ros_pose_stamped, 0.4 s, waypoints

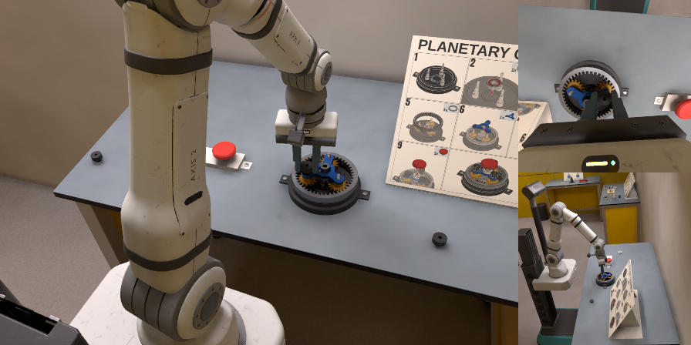R 441 -60 77, 0 0 -100, -21 98 0, 23. Camera -187 -273 710, 64 33 -70, 39 -92 -7
pose: {position: {x: 0.4407, y: -0.0599, z: 0.0767}, orientation: {x: -0.108, y: 0.994, z: -0.002, w: 0.001}}
gripper: {position: 0.0233}

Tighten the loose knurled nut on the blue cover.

pose: {position: {x: 0.4408, y: -0.0599, z: 0.0767}, orientation: {x: -0.038, y: 0.999, z: 0.000, w: 0.001}}
gripper: {position: 0.0383}
